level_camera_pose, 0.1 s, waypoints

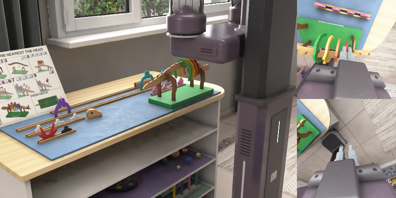R 497 272 1726, 0 100 0, 95 0 31, 16. L 194 372 1705, 0 100 0, 70 0 72, 5. Base. Camera 1280, -1 31 95, 100 2 0
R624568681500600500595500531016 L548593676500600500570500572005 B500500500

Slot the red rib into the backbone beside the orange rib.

L548593676500600499570500572019 B500500501
